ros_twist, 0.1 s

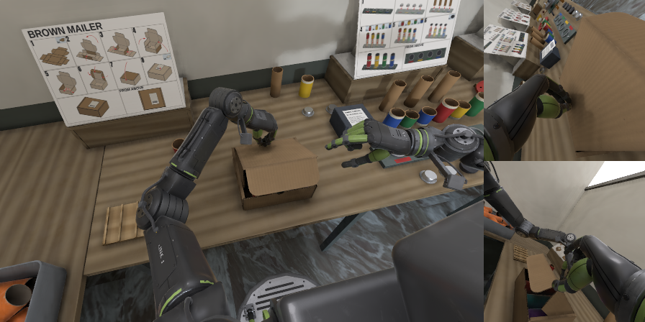R 353 -109 253, 23 71 -67, 26 62 74, 43, tips 15 7 124, 15 86 125, 6 44 74, -10 40 66, -21 39 60. L 537 22 128, 11 0 -99, -9 100 -1, 0, tips 16 -43 124, 24 -53 125, 7 -51 126, -10 -41 61, -22 -40 55. Base. Camera 82 173 686, 58 -10 -81, -21 -98 -3

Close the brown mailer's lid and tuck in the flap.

right_twist: {linear: {x: 0.002, y: 0.106, z: -0.026}, angular: {x: -0.05, y: -0.03, z: -0.02}}
right_gripper: {position: 0.043}
right_thumb: {thumb_x: 0.000, thumb_y: 0.000, thumb_z: 0.000}
right_index: {index_x: 0.000, index_y: 0.000, index_z: 0.000}
right_middle: {middle_x: 0.000, middle_y: 0.000, middle_z: 0.000}
right_ring: {ring_x: 0.000, ring_y: 0.000, ring_z: 0.000}
right_little: {little_x: 0.000, little_y: 0.000, little_z: 0.000}
left_twist: {linear: {x: 0.000, y: 0.000, z: 0.000}, angular: {x: 0.00, y: 0.00, z: 0.00}}
left_gripper: {position: 0.000}
left_thumb: {thumb_x: 0.000, thumb_y: 0.000, thumb_z: 0.000}
left_index: {index_x: 0.000, index_y: 0.000, index_z: 0.000}
left_middle: {middle_x: 0.000, middle_y: 0.000, middle_z: 0.000}
left_ring: {ring_x: 0.000, ring_y: 0.000, ring_z: 0.000}
left_little: {little_x: 0.000, little_y: 0.000, little_z: 0.000}
cmd_vel: {linear: {x: 0.000, y: 0.000}, angular: {z: 0.00}}
